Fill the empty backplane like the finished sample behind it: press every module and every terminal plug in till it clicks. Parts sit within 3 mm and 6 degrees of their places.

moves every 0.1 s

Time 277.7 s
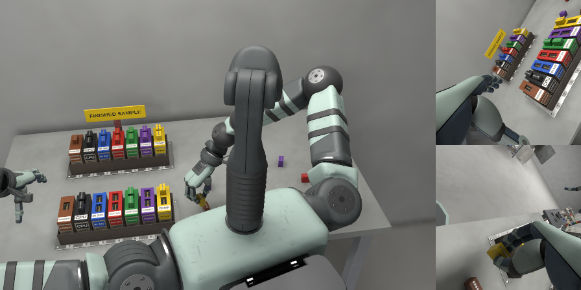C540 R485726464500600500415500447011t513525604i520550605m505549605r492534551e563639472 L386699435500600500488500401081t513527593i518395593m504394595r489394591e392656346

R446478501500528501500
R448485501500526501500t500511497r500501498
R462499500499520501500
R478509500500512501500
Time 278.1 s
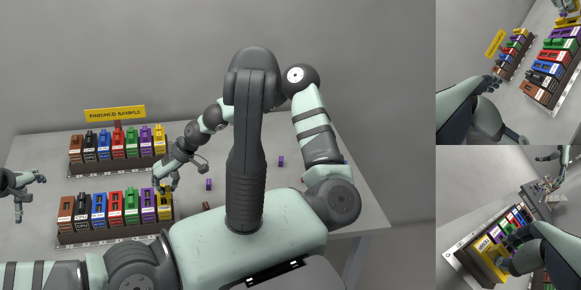C540 R464720465500600500402500480011t513525604i520550605m505549605r492534548e549637470 L386699435500600500488500401081t513527593i518395593m504394595r489394591e392656346

R492509500500506501500r499501499
R499504500
hold
hold
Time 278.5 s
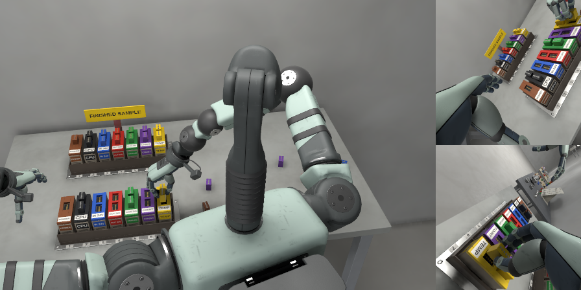C540 R461723465499600500401499485011t513525604i520550605m505549605r491535548e546638471 L386699435500600500488500401081t513527593i518395593m504394595r489394591e392656346

hold
hold
R502499500
hold
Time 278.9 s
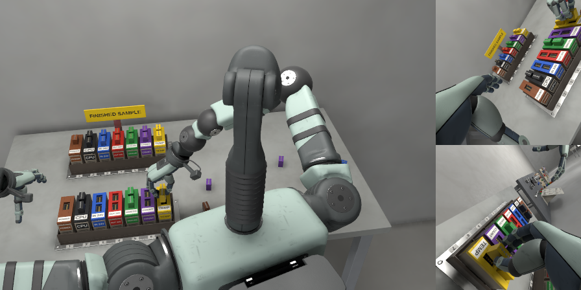C540 R461723465500600500401500485011t513525604i520550605m505549605r491535548e546638471 L386699435500600500488500401081t513527593i518395593m504394595r489394591e392656346

hold
hold
hold
R501502501501497501500
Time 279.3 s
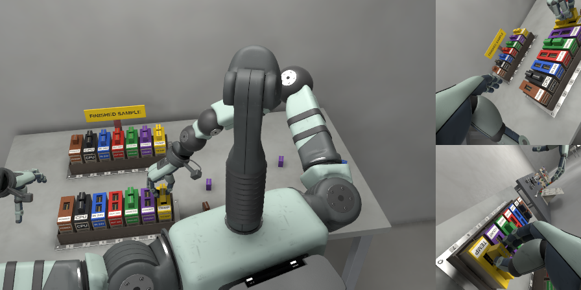C540 R461723465499600500401499485011t513525604i520550605m505549605r491535548e546638471 L386699435500600500488500401081t513527593i518395593m504394595r489394591e392656346

R501505503502495502500
R502506503
R502505501
R502504499
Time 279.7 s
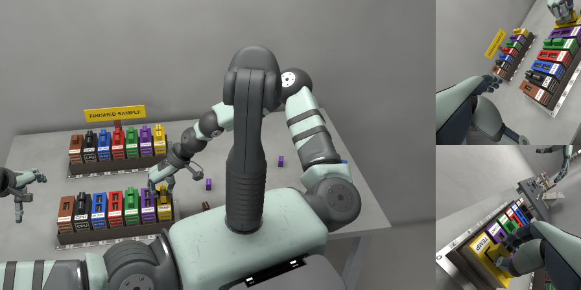C540 R462725466498600502402498481011t513525604i520550605m505549605r491535548e546640472 L386699435500600500488500401081t513527593i518395593m504394595r489394591e392656346

R501504499
R501505499
R501505499
hold
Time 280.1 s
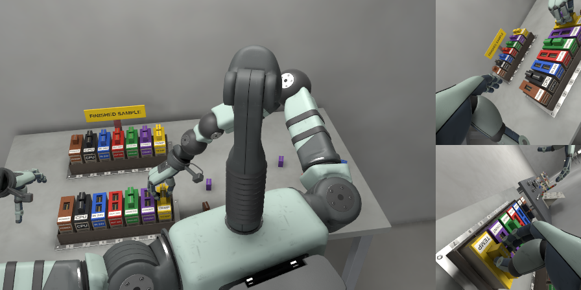C540 R461727466498600502402498481011t512525604i520549605m505549605r491535548e546641472 L386699435500600500488500401081t513527593i518395593m504394595r489394591e392656346

hold
R502502499
hold
Rt501516495i499493497m500492496
R502503499501500500500t504530487i497486494m500485492r500500501
R502504499t507543473i496478489m499478486
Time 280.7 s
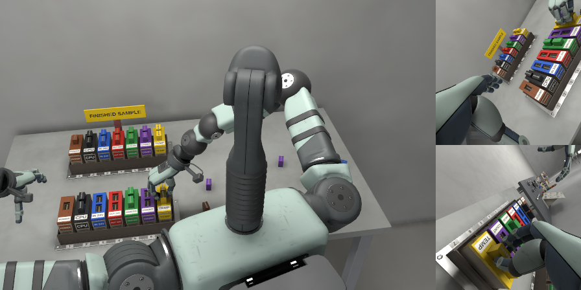C540 R461727466497600502402498481010t512525604i520549605m503548605r491535548e546641472 L386699435500600500488500401081t513527593i518395593m504394595r489394591e392656346

R501507499501500500500t508545470i496478488m500477485r500501500
R501510499i497478488
R502514499r500501499
R502517498
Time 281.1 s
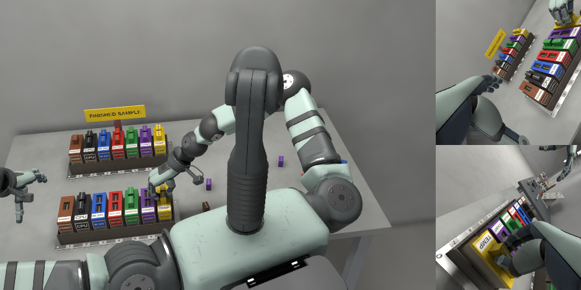C540 R461728467497600503402497481009t512526604i519548604m505548605r491536548e545642472 L387699435500600500488500401081t513527593i518395593m504394595r489394591e392656346

hold
R502513499
hold
hold
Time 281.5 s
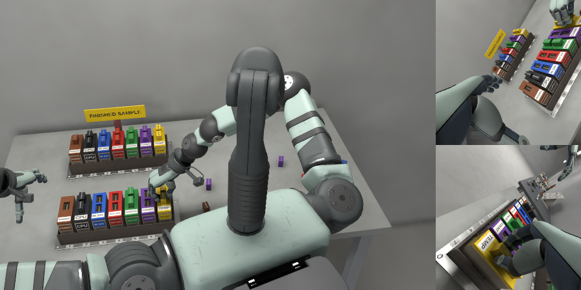C540 R461729466496600504402497481009t512526604i519548604m505547604r491537547e545642472 L387699435500600500488500401081t513527593i518395593m504394595r489394591e392656346

R502507499t503526489i498488495m499488494
R502501499t499500500i500499500m500499500
R501500499t500499500i500501500m501500500
Rm501500500
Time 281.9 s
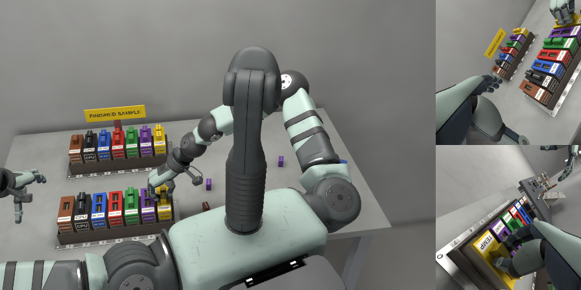C540 R461729466498600503402498481013t512522604i519549605m505548605r491537547e545642472 L386699435500600500488500401081t513527593i518395593m504394595r489394591e392656346

R503500499t500501500i500501500m500501500
R503499499i500501500m500502500
R502499499t500497499i500505500m500505499
R502497499t500494499i500511500m500511499r500499504
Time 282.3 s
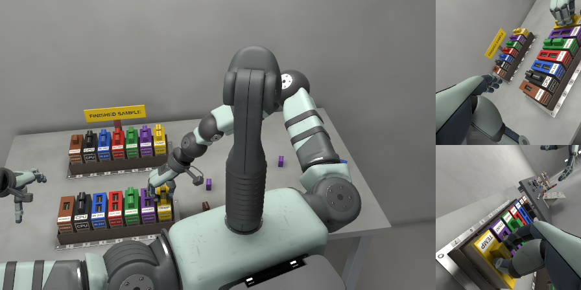C540 R461729466498600503402498481018t512522604i519553605m505552604r491537547e545642472 L386699435500600500488500401081t513527593i518395593m504394595r489394591e392656346

R503487500t500494500i500511500m500510500e505496499
R507478503500501500500t500497501i501506501m500506501r500499504e511491498
R520483512500502500500i501501501r500499504
R535494522500504500500t501501500
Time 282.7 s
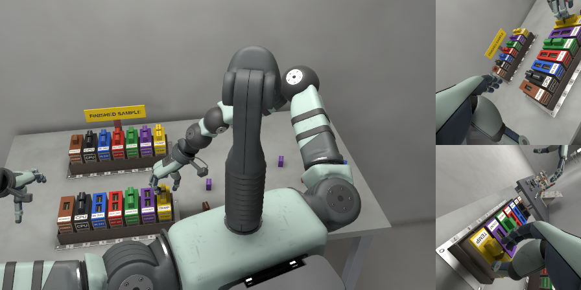C540 R467723469498600503402498483030t512517604i520561606m505560605r491535553e550638472 L386699435500600500488500401081t513527593i518395593m504394595r489394591e392656346

R548504530500505500500i500499500r501499503
R553509534500505499500
R554511535499505499500r500499501
R554511535499505499500e542512500
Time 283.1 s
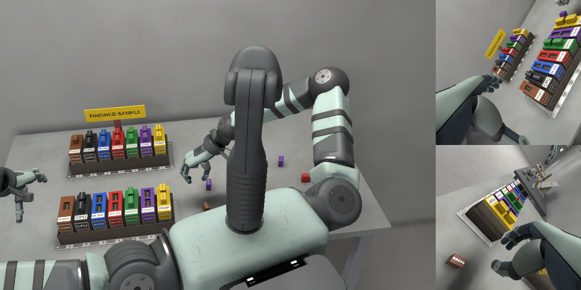C540 R488726484499600502400499490029t513518604i520560605m505560605r492534555e568640472 L387699435500600500488500401081t513527593i518395593m504394595r489394591e392656346

R554512535500506500500
R555512534500506500500
R555511535500505499500
R555511535499505499500
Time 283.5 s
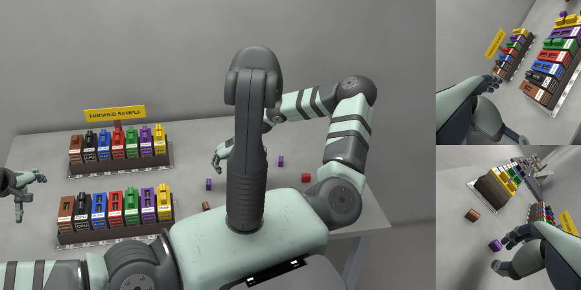C540 R510731499499600502400499498029t513518604i520560605m505560605r491534555e585644470 L386699435500600500488500401081t513527593i518395593m504394595r489394591e392656346

R554511535499505499500
R554512534500506499500
R554511534500506500500e519514495
R554511534500505500500e514517498
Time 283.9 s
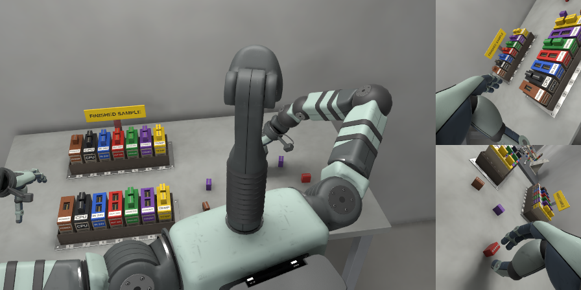C540 R532736513499600501400499506029t513518604i520560605m505560605r491534555e594649468 L386699435500600500488500401081t513527593i518395593m504394595r489394591e392656346

R554511534500505499500
R552511533500505499500
R543509528500504500500
R532507520499504500500
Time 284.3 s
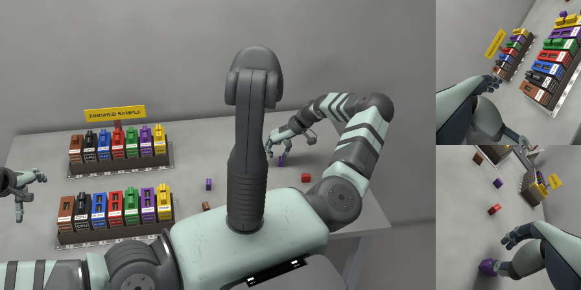C540 R552741527500600500401499513029t513518604i520560605m505560605r491534555e597655468 L387699435500600500488500401081t513527593i518395593m504394595r489394591e392656346

R517503510
hold
hold
hold
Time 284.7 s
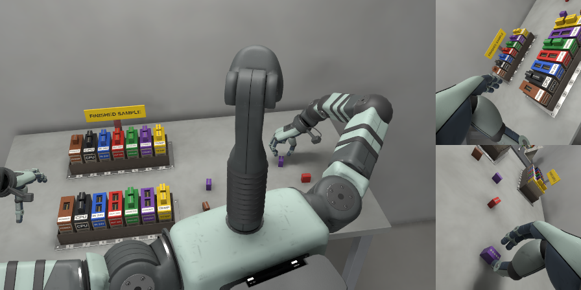C540 R555741528500600500401500514029t513518604i520560605m505560605r491534555e596657469 L387699435500600500488500401081t513527593i518395593m504394595r489394591e392656346

R500499499
hold
R499499500
hold
hold
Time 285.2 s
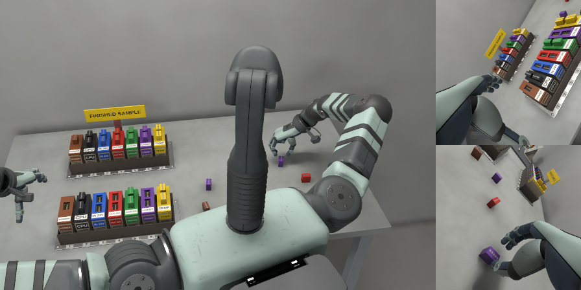C540 R554741529500600500401500514029t513518604i520560605m505560605r491534555e596657469 L387699435500600500488500401081t513527593i518395593m504394595r489394591e392656346

hold
R500508498501501500500t500502500i500496500m500497500
R500517498t500504500i500494500m500495500
R500519498500501500500i500494500
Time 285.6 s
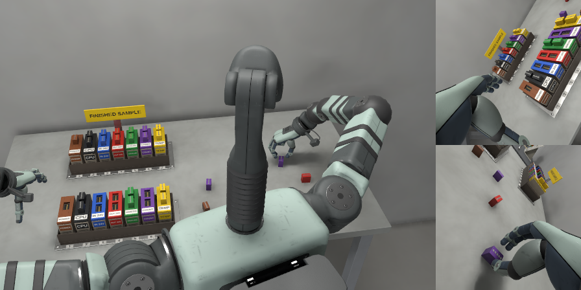C540 R554745528500600500401500515024t513520604i520557606m505558605r491534555e596659469 L387699435500600500488500401081t513527593i518395593m504394595r489394591e392656346

R500514499t500503500i500494500m500495500
R500507499t500503500i500494500m500495500
Rt500503500i500494499m500495500
Rt499503500i500494499m500495500
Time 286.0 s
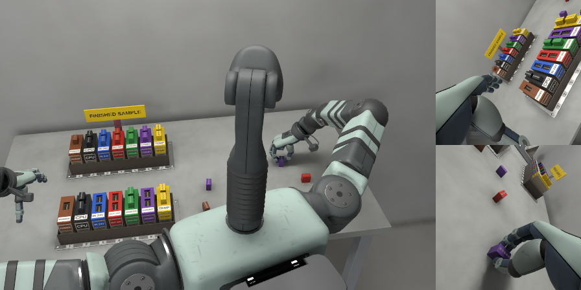C540 R554749528500600500401500516015t513523604i520550606m505552605r491534555e595661470 L387699435500600500488500401081t513527593i518395593m504394595r489394591e392656346

Rt500499500i500499500m500495500
Rt500501500m500499500
Rt501506499i499498499m500499499
R499498498t501512497i499495498m500498498r500500498
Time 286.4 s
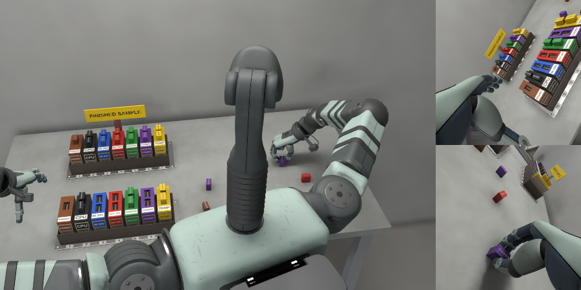C540 R554749528500600500401500516014t513523604i520549605m506550606r491534555e595661470 L387699435500600500488500401081t513527593i518395593m504394595r489394591e392656346

R495489496t501512497m499496498
R488478492500499500500i499495498r500500497
R473472485500498500500t501511497i499494498m499494498
R458473477500497500500r500500498
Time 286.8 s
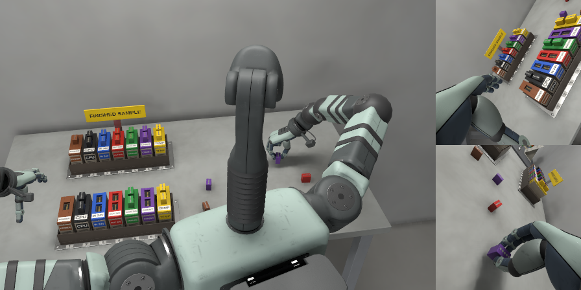C540 R548742525500600500401500514012t513525604i520548605m505550605r491534552e596655469 L387699435500600500488500401081t513527593i518395593m504394595r489394591e392656346

R449477473500496500500m500495498r500500498e492484500
R447482472500495500500e488488503
R447485471500495500500r500500498e483488505
R447485472500496500500e479488506
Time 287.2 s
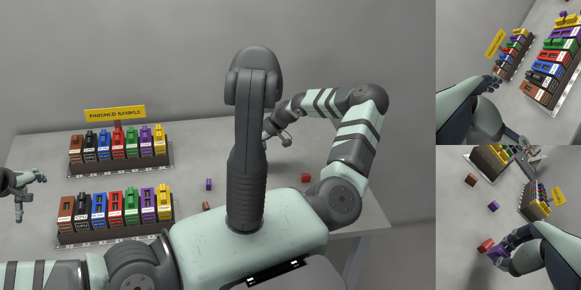C540 R526734514500600500400500508011t513524604i520548605m505549605r491534550e591649469 L386699435500600500488500401081t513527593i518395593m504394595r489394591e392656346

R447485471500496500500r500501498
R447484471500495500500
R446484471500495501500
R446485471500496501500r500501499
